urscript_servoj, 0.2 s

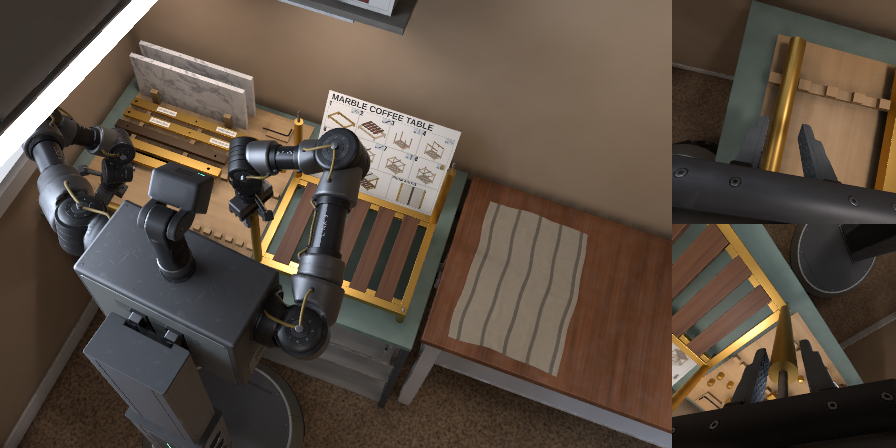R joints 105 -9 -106 107 -69 8 133, 386 45 313, 1 -1 -100, -95 30 -1, 36. L joints 75 59 -124 101 -64 -33 52, 351 548 92, -4 42 -91, 100 10 0, 35. Torso joints 868. Base. Camera -343 -457 1849, 46 17 -87, 44 -90 5
servoj([1.8322, -0.1627, -1.8541, 1.8734, -1.1972, 0.1482, 2.3280]) # right
rq_move(171) # right
servoj([1.3022, 1.0378, -2.1626, 1.7693, -1.1199, -0.5770, 0.9018]) # left
rq_move(173) # left
set_torso([0.868])
set_base([0.000, 0.000, 0.0000])

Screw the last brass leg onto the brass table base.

servoj([1.8687, -0.1691, -1.8991, 1.8842, -1.1307, 0.1585, 1.8421]) # right
servoj([1.3010, 1.0369, -2.1627, 1.7677, -1.1184, -0.5770, 0.9014]) # left
set_base([0.000, 0.000, -0.0001])
